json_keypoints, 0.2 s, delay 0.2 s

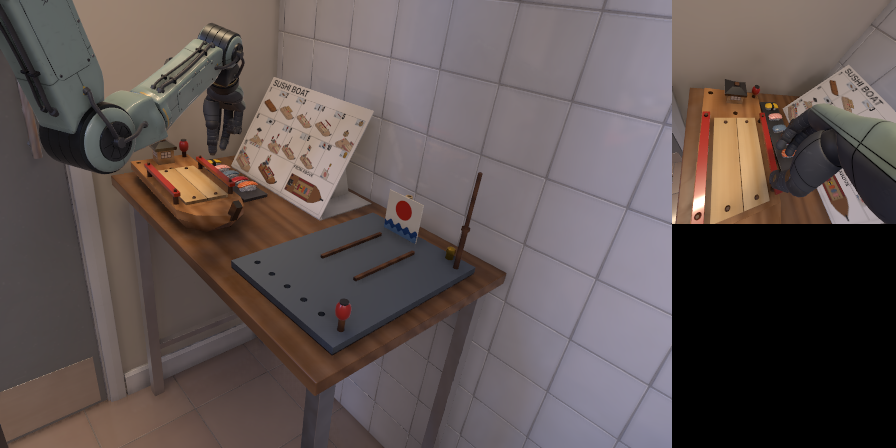R 394 432 1006, -12 -4 -99, 40 91 -9, 35, tips 19 29 149, 31 83 150, 8 83 150, -13 48 80. Base. Camera 230 -644 1372, 38 80 -46, 92 -37 10
{"arm": {"points": [408.0, 436.4, 1125.1, 382.6, 406.4, 1008.5, 404.7, 456.7, 1003.7], "thumb": [18.9, 28.9, 148.9], "index": [31.0, 83.1, 150.1], "middle": [8.3, 83.1, 149.9], "ring": [-13.3, 48.4, 79.6]}, "base": [0.0, 0.0, 0.000]}

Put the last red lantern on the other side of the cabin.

{"arm": {"points": [428.0, 336.4, 1123.4, 403.0, 307.8, 1006.3, 427.7, 356.6, 1001.9], "thumb": [19.0, 28.8, 148.8], "index": [31.0, 82.7, 150.1], "middle": [8.2, 82.9, 149.5], "ring": [-13.3, 48.4, 79.1]}, "base": [0.1, 0.0, 0.000]}
